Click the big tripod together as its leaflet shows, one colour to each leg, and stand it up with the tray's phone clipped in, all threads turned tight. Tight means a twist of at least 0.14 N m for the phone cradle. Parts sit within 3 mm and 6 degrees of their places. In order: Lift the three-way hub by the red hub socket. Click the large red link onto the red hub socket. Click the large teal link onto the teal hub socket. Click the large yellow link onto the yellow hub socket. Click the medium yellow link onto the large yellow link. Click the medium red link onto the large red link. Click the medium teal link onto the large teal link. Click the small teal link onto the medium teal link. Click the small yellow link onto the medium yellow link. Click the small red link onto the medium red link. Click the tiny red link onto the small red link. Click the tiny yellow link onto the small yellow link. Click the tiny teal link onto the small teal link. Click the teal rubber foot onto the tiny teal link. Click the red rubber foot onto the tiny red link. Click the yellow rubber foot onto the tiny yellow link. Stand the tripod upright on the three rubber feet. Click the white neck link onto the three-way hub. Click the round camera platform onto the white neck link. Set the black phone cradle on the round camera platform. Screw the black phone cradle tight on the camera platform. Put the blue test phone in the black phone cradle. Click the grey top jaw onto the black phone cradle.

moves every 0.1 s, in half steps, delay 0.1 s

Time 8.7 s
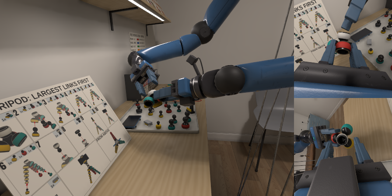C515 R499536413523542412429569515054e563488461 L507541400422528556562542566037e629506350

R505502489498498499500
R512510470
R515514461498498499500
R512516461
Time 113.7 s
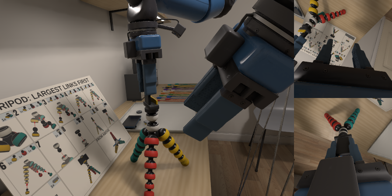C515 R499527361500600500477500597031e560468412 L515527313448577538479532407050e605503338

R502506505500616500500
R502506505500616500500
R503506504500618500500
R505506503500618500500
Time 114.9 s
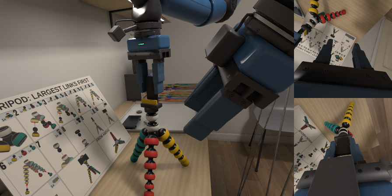C515 R501528363500600500580500440042e562472414 L515527313448577538479532407050e606503338

R498500499500494500500
R500500500500454500500
R502498501498408499500
R502496501498388499500
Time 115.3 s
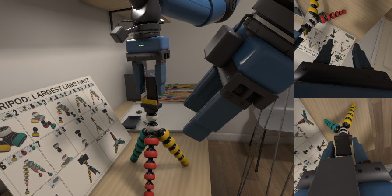C515 R501528362500600500592500461047e562472413 L515527312448577538479532407050e605503338

R500498500499384502500
R500498500499382502500
R500500500500382500500
R500500500500384500500
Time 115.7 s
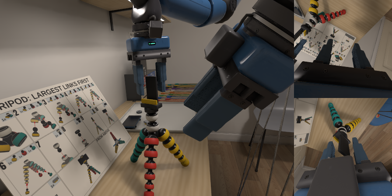C515 R501527362500600500588500547047e563472414 L515527312448577538479532407050e606503338

R500498500500384500500
R502498501500384500500
R500498500500382500500
R500498500500382500500
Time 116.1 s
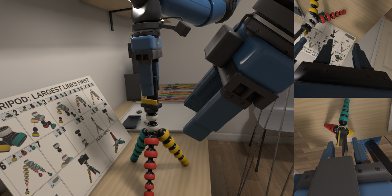C515 R501527362500600500519500598047e562472414 L515527313448577538479532407050e606503338

R500498500500384500500
R500498500500384500500
R500498500500388500460
R502498501500428500460
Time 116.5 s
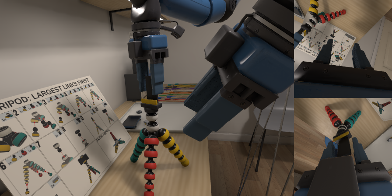C515 R501527362500600500435500576047e562471414 L515527312448577538479532407050e606503338

R502500501500474500460
hold
hold
R500498500500500500464
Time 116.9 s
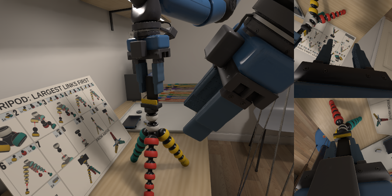C515 R501527362501600500420500560032e562472414 L515527313448577538479532407050e606503338

R500498500500506500500
R501500498499542502500
R502502496499582502500
R502504496500602500500
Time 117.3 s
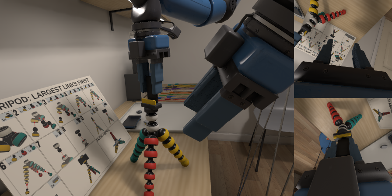C515 R501527362500600500436500577031e562472414 L515527313448577538479532407050e606503338

R502504496500606500500
R500504496500608500500
R500504496500608500500
R500504496500606500500
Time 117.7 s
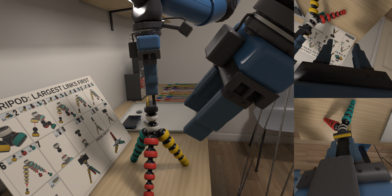C515 R502527361500600500512500599031e562471413 L515527313448577538479532407050e606503338

R497504496500606500500
R497504496500608500500
R496504498500608500500
R496504498500606500500
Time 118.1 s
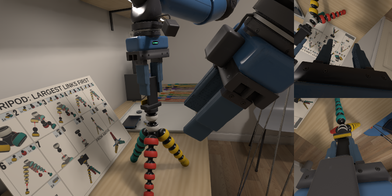C515 R501527360500600500581500559031e562470412 L515527313448577538479532407050e606503338

R496504500500606500500
R496504500501608498500
R496504500501602498500
R497504501500566500500
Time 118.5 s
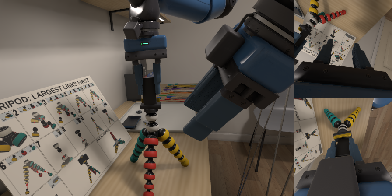C515 R500527360500600500598500482031e561469412 L515527313448577538479532407050e606503338

R499504502500526500500
hold
hold
R504504502500502500516
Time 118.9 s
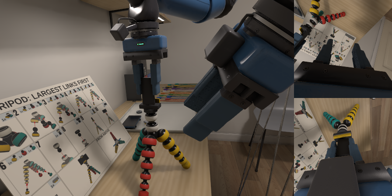C515 R499527360500600500593500463031e561468412 L515527313448577538479532407050e606503338

hold
hold
hold
R500498500
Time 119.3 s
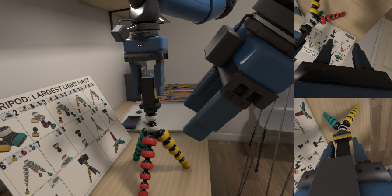C515 R500528360500600500593500463047e561469412 L515527313448577538479532407050e606503338

R500480500
R499460502
R496442518500498500500
R492436543500498500507
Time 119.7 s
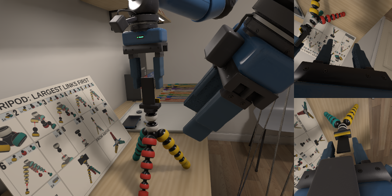C515 R500522361500600500593500463047e561469412 L515527312448577538479532407050e605503338

R484466574497496501500
R478504600496494503512
R476528613498494504500
R476534613501494503504
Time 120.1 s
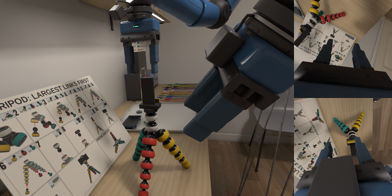C515 R496517378498600498594501466059e561476421 L515527312448577538479532407050e606503338

R477538611503494499500
R478538609504496497505
R479540608504496497500
R479542608502494496505
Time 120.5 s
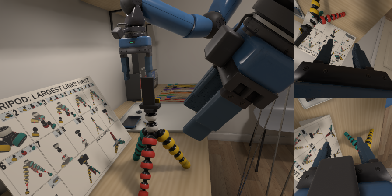C515 R490526403498600499595501470068e563483434 L515527313448577538479532407050e605503338

R479544608501494498500
R479544608503496499504
R477544607503496499500
R478546605500494500505
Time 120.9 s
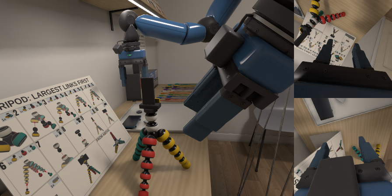C515 R485535427500600500596500473077e563486445 L515527313448577538479532407050e606503338

R478548603500494500500
R478548603502496501504
R478550603502496501500
R479550597500496500500
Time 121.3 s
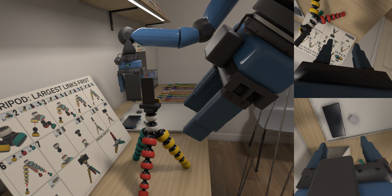C515 R481546450501600500597499477086e560486454 L515527312448577538479532407050e606503338

R484542573499496502500
R491532547
R494516522
R499502506502500501503
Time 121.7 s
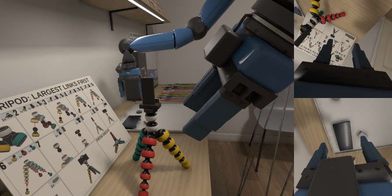C515 R478555465500600499598499480086e556483461 L515527313448577538479532407050e606503338

hold
hold
hold
hold
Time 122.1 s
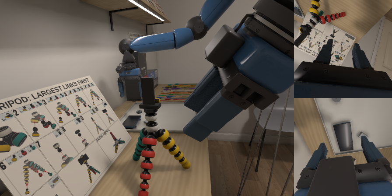C515 R478555465500600500598500480089e556483462 L515527312448577538479532407050e606503338

hold
hold
hold
R500498500
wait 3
R500504500 L500502500
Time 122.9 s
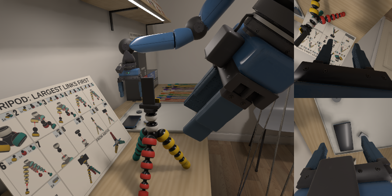C515 R478555465500600500598500480089e556483462 L515527312448577538479532407050e606503338

R500514500e497514501 L500514500e500514500
R500530500e500532500 L500530500e500532500
R500544500e500540500 L500544500e502542501
R500550500e497538501 L500550500e504542502
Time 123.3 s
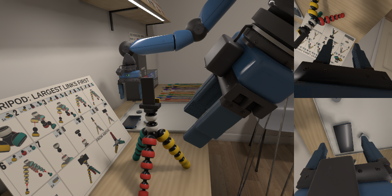C515 R478559465500600500598500480089e556486462 L515530313448577538479532407050e606507338

R500546500e497538501 L500548500e502540501
R500540500e500538500 L500540500e500540500
R500536500e500540500 L502536501e500540500
R500534500e500540500 L502534501e500540500
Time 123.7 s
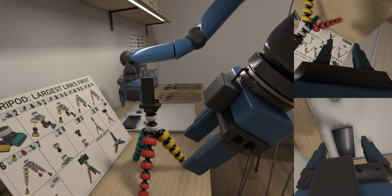C515 R477569465500600500598500480089e556494462 L515541313449577538479532407050e606516338

R500526500e502542501 L500528500e498540499
R500514500e503528499 Le496526498
L500502500
hold
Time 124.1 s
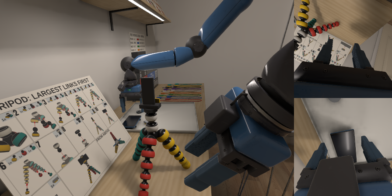C515 R477575465500600500598500480089e556503462 L515547313448577538480532407050e605523338

hold
hold
R500514500
R500528500
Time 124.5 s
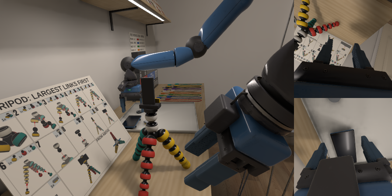C515 R477576465500600500598500480089e556502462 L515547313448577538479532407050e605523338

R502532501
R500528500
R500520500
R500514500
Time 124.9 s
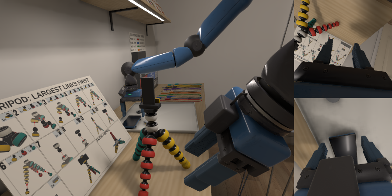C515 R477582465500600500598500480089e554500462 L515547313448577538479532407050e605523338

R500508500
hold
hold
R502500501500500500460
R502500501500500500460
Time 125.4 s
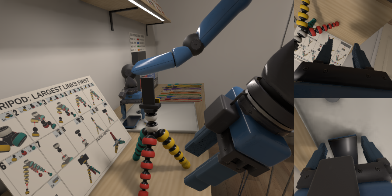C515 R477584465500600500598500480089e553500462 L515547313448577538479532407050e605523338

R500498500500500500460
R500498500
R500500500500500500460
R500500500500500500460
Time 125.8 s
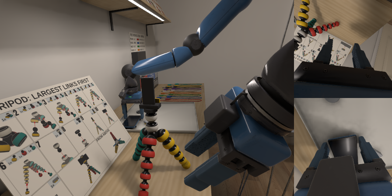C515 R477584465500600500598500480071e553500462 L515547313448577538479532407050e605523338

R500500500500500500490
R500500500500500500490
R500500500500500500490
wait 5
R500478500
R501458494496496503500
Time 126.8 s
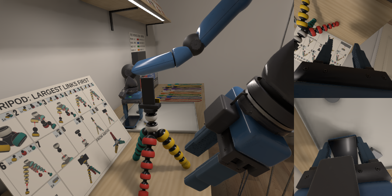C515 R478583465500600500598500480067e553500462 L515547313448577538479532407050e605523338

R504456460480476513500
R510460425465454525500
R512458403458444535500
R511452392456444541500
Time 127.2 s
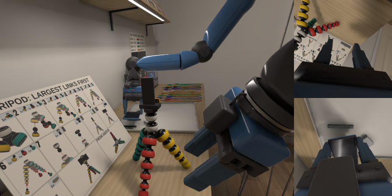C515 R479572451486596477598516507067e567511461 L515547313449577538479532407050e605523338

R511448387455446542500
R509444386458450544500
R512440385459454547500
R514436384460458550500
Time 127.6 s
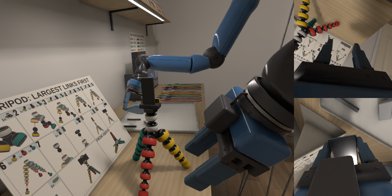C515 R481562429474580445582548530067e575516460 L515547313448577538479532407050e605523338

R516430385461464552500
R518426386462470550500
R521424390463476549500
R521422392465480549500
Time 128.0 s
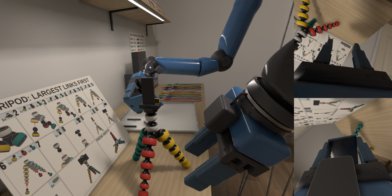C515 R484547404467549419549582530067e583519457 L515547313448577538479532407050e605523338

R522422395466484548500
R522420395467488544500
R521420399469494541500
R516424408473498533500
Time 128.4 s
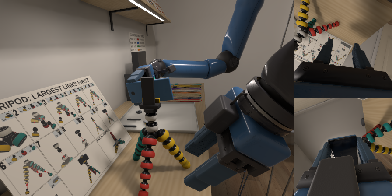C515 R489529380465515408514598511067e588521453 L515547313449577538479532407050e605523338

R506450429483498521500
R496480454491500509500
R494496477
hold
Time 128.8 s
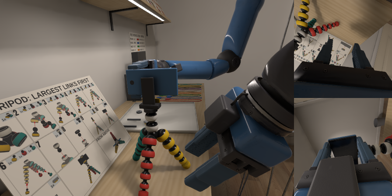C515 R490521367464500407500600500067e587520449 L515547312448577538479532407050e605523338

hold
hold
hold
hold
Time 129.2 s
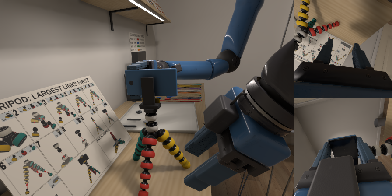C515 R490521367464500407500600500067e586520448 L515547313448577538479532407050e605523338

R495498491500498500500
R493500483
R495502488
R499506497498500499500
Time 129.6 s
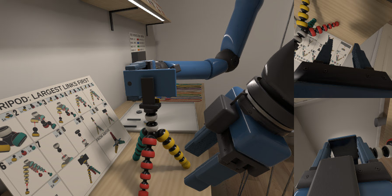C515 R489521364465500406500600500067e584519447 L515547313448577538479532407050e606523338

R500512500
R502518501
R502516501
R500512500
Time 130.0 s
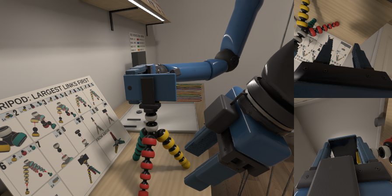C515 R489524364465500406501600499067e584519447 L515547313448577538479532407050e605523338

R500506500
hold
hold
R500500500500500500517
hold
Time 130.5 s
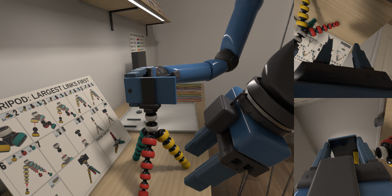C515 R489526364465500406500600499067e584519447 L515547313448577538479532407050e605523338

hold
hold
hold
hold
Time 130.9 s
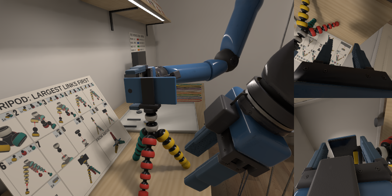C515 R489526364465500406501600499084e584519447 L515547313448577538479532407050e605523338

R503498504
R510498520
R514500545
R511500581
R507498604
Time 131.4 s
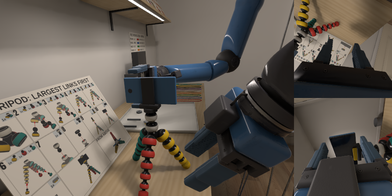C515 R490526369465500406501600500084e587520449 L515547312448577538479532407050e605523338

R501500589
R495500560
R495498529
hold
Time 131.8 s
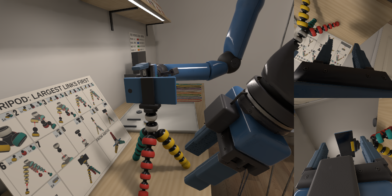C515 R491526388465500406501600499084e590522455 L515547313448577538479532407050e605523338

hold
R500500500
L502498501
R499490502e500490500 L502488501e500490500
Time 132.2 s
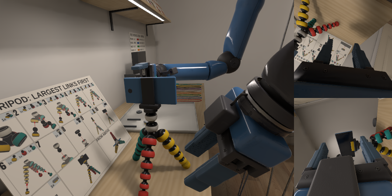C515 R491526389465500406501600499084e590522455 L515547312448577538479532407050e606523338

R500472500e500472500 L500472500e500472500
R501458498e500460500 L500458500e500460500
R503452499e500458500 L500452500e498458499
R502450501e500460500 L500450500e498458499
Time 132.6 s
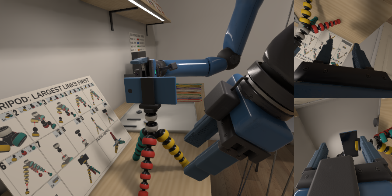C515 R490520389465499406500600499084e590517455 L515541313448577538479532407050e605518338

R500456500e500460500 L500456500e500460500
R500470500e500460500 L500470500e504462502
R500486500e500474500 L500488500e504476502
hold
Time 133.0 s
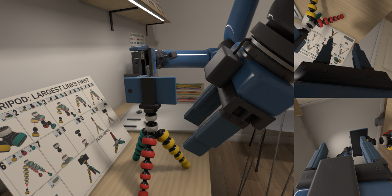C515 R491511389465500406500600499084e590508455 L515532313448577538479532407050e605509338

hold
hold
hold
R501516516510498494496
